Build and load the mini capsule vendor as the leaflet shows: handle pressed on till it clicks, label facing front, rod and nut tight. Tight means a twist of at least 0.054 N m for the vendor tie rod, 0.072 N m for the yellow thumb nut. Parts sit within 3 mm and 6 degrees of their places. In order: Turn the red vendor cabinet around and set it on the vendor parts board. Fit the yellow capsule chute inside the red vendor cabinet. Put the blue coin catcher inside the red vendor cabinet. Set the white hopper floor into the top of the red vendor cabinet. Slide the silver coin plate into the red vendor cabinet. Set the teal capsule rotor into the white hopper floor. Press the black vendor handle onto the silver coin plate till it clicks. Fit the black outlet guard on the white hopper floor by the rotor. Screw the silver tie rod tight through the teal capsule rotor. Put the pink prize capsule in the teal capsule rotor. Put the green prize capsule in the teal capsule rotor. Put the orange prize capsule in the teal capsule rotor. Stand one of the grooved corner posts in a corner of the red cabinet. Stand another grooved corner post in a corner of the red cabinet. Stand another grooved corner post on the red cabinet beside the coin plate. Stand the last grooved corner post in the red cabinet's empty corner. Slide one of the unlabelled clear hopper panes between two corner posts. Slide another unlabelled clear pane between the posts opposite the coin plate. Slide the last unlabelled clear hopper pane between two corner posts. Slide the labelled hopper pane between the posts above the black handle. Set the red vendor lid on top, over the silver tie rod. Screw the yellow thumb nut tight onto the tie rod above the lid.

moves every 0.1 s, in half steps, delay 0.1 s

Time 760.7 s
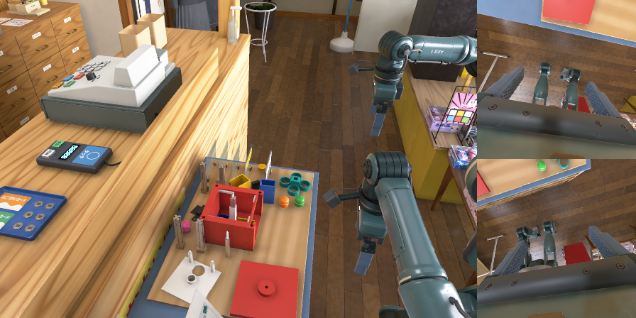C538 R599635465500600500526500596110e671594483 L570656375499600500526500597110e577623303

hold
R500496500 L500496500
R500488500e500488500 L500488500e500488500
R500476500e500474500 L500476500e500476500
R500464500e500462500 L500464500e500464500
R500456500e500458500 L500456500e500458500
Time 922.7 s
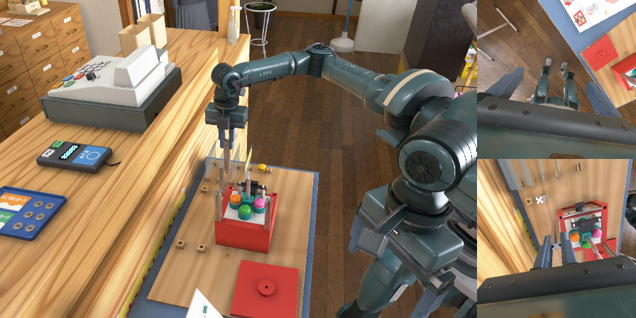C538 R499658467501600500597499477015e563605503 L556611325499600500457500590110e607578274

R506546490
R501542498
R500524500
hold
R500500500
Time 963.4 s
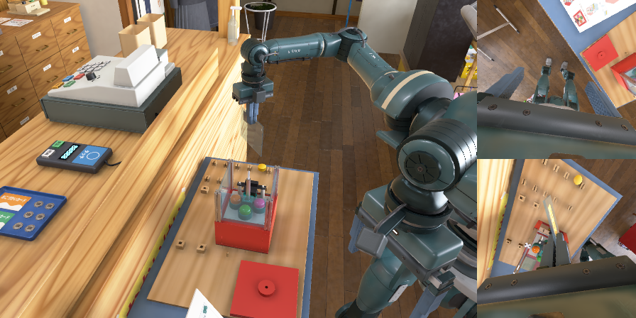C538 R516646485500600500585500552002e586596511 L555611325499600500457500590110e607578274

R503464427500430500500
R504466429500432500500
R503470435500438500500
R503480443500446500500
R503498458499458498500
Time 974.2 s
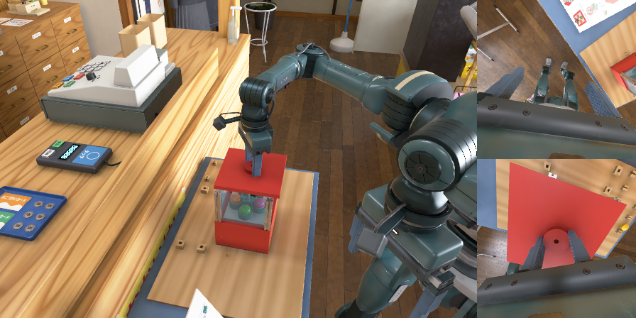C538 R514651437501600500470500595042e555602497 L555611325499600500457500591110e607578274

R490524534
R497530513
R501520502
hold
hold
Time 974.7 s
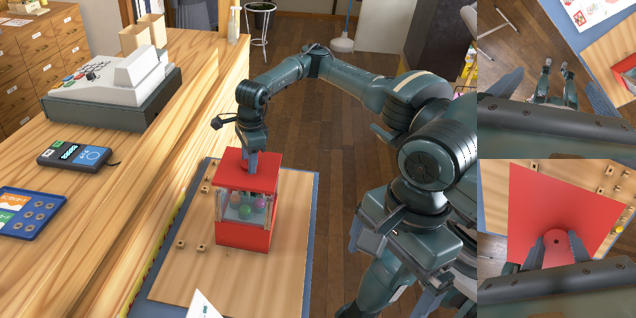C538 R513657444501600500471500596042e560604501 L555611325499600500457500590110e607578274

R501506498
R502514499498502501500
R502518499
R500518500
R500518500498500499500
R500516500495500497500
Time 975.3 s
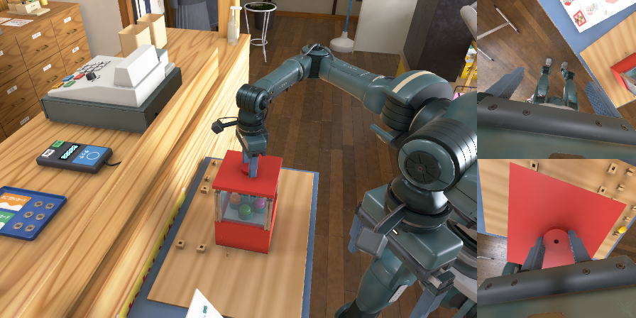C538 R513660444501600500472501596042e561604501 L555611325499600500457500591110e607578274

R501510502
hold
hold
hold
R498500501
hold
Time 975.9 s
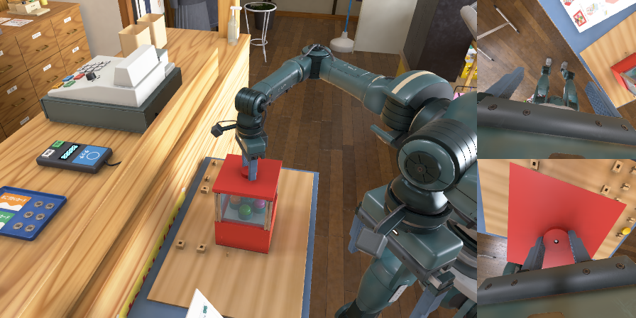C538 R513663444502600498472503596042e561605502 L555611325499600500457500591110e607578274

R500502500
R500504500
hold
R502500499
R502500499501500502500
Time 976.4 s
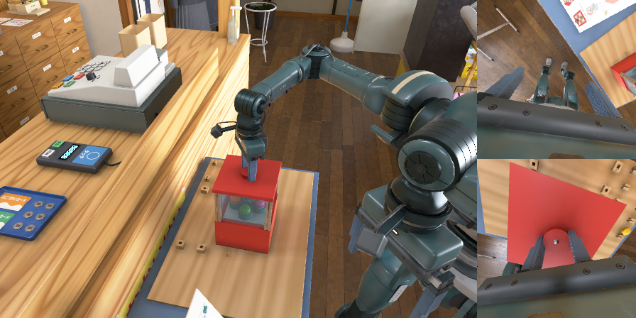C538 R513664444502600498472503596042e561605502 L555611325499600500457500590110e607578274

R502502499501500504500
hold
R499500498
R499500498501500502500
R499502498501500504500
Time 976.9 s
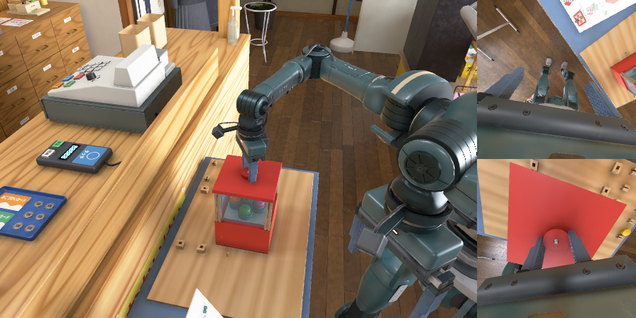C538 R513664444500600498472502596042e561605502 L555611325499600500457500590110e607578274

R500500500501500504500
R498500501
R498500501501500498500
R500502500503500495500
R500506500
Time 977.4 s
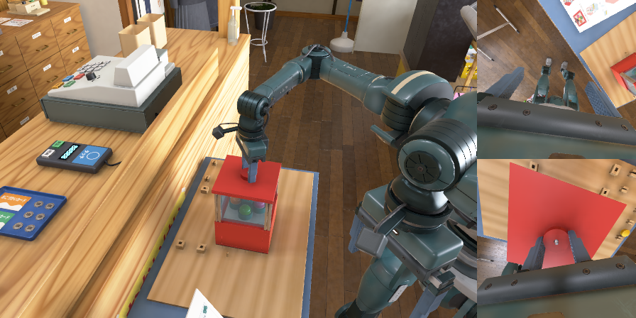C538 R513665444499600499472500596042e561605502 L555611325499600500457500590110e607578274

R500510500
hold
hold
hold
R500500500500500500514
R500500500500500500510
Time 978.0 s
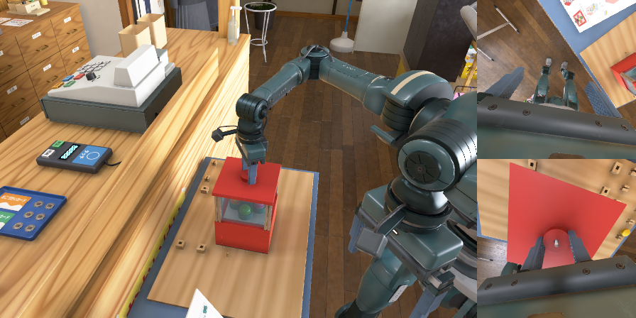C538 R513666444500600500472500596042e560605501 L555611325499600500457500590110e607578274

hold
hold
R502486501
R503462503
R504446515500506500500
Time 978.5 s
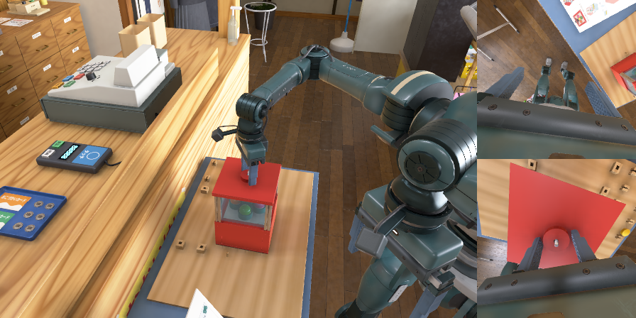C538 R513665444500600500472500596052e561605501 L555611325499600500457500590110e607578274

R506444531500514500500
R511460555500524500500
R515486581500534500500
R519514601499544498493e575518534 Le500500500
R522532612500550500500
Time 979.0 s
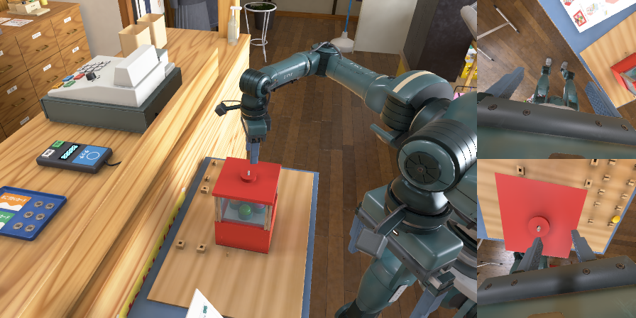C538 R515654455500600500488500599052e570605506 L555611325499600500457500590110e607578274

R523542618500552500500
R524546620502552499500
R522544620500552500500e572514512
R524544620500554500500
R523546616500552500500
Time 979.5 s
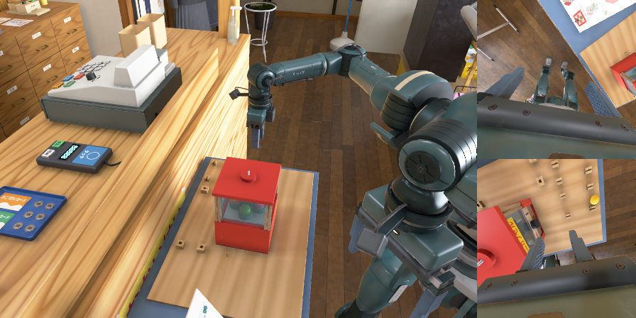C538 R521663483500600500530500595045e592609513 L555611325499600500457500591110e607578274

R523552616500550500500
R519560601500544500500e527506501
R514574583500536500500e510512499
R509586558502526499500e498514499
R504592532502514499500e483510498
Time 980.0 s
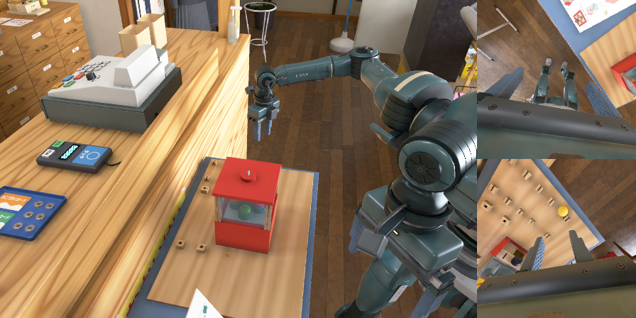C538 R528680515500600499571500571045e601611513 L556611325499600500457500590110e607578274

R501596512500506500500e477508498
R496594501e468508496
R498584499e464508495
R498566499e472506495
R500542500e481504497
